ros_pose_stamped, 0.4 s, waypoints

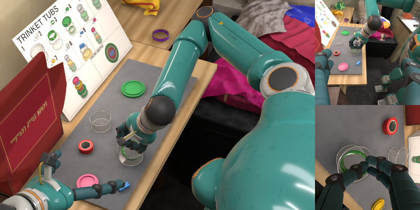R 429 -219 65, 47 -21 -86, 78 -36 51, 0, tips 0 -7 145, 12 6 146, -12 6 146. L 394 77 305, -18 -89 -43, -98 16 7, 126, tips 0 75 145, 12 -74 147, -12 -74 147. Base. Camera 80 581 1048, 22 -68 -70, -95 -32 1
right_pose: {position: {x: 0.4287, y: -0.2187, z: 0.0651}, orientation: {x: 0.810, y: 0.522, z: 0.147, w: 0.222}}
right_gripper: {position: 0.0000}
right_thumb: {thumb_x: 0.0000, thumb_y: -0.0069, thumb_z: 0.1449}
right_index: {index_x: 0.0115, index_y: 0.0058, index_z: 0.1463}
right_middle: {middle_x: -0.0115, middle_y: 0.0058, middle_z: 0.1463}
left_pose: {position: {x: 0.3940, y: 0.0774, z: 0.3050}, orientation: {x: 0.560, y: -0.632, z: 0.324, w: 0.426}}
left_gripper: {position: 0.1261}
left_thumb: {thumb_x: 0.0000, thumb_y: 0.0751, thumb_z: 0.1454}
left_index: {index_x: 0.0115, index_y: -0.0741, index_z: 0.1465}
left_middle: {middle_x: -0.0115, middle_y: -0.0741, middle_z: 0.1465}
base: {forward: 0.0000, left: 0.0000, turn_left: 0.000}

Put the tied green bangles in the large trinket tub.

right_pose: {position: {x: 0.4287, y: -0.2187, z: 0.0602}, orientation: {x: 0.810, y: 0.523, z: 0.147, w: 0.222}}
right_thumb: {thumb_x: 0.0000, thumb_y: -0.0086, thumb_z: 0.1450}
right_index: {index_x: 0.0115, index_y: 0.0075, index_z: 0.1463}
right_middle: {middle_x: -0.0115, middle_y: 0.0075, middle_z: 0.1464}
left_pose: {position: {x: 0.3941, y: 0.0776, z: 0.3047}, orientation: {x: 0.560, y: -0.632, z: 0.324, w: 0.426}}
base: {forward: -0.0001, left: 0.0000, turn_left: 0.000}
